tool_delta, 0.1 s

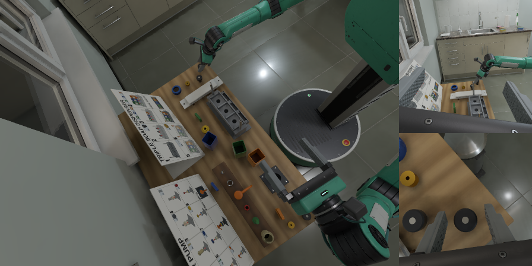R -156 916 693, -49 87 -2, -5 -1 100, 52. L 118 493 100, -50 7 86, 85 26 47, 110. Camera 958, -16 94 31, 99 17 0

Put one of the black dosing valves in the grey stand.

R500500500500500500500 L500500500
